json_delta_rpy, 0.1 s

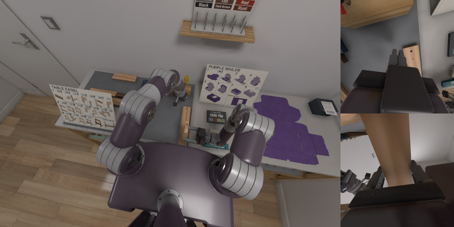R 291 -36 140, 1 100 2, -100 1 0, 70. L 562 22 106, 22 -9 -97, -42 -91 -1, 6. Base. Head 10 62. Camera 6 10 927, 46 8 -88, 17 -99 0

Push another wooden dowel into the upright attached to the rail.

{"right": {"grip": 0.63}, "left": {"position": {"x": -4.7, "y": -18.1, "z": -2.3}, "rotation": {"roll": 0.2, "pitch": 0.0, "yaw": -0.5}, "grip": 0.00}}
